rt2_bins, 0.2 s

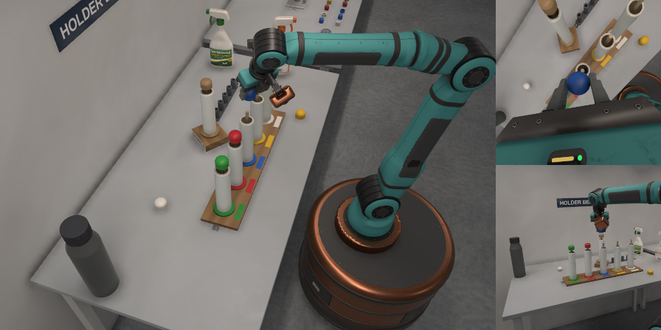R 545 71 336, 30 -28 -91, -67 -74 0, 40. Base. Camera 304 1065 1145, 16 -65 -74, -97 -25 1

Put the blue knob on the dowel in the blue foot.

0 126 129 121 129 128 130 187 128 128 128
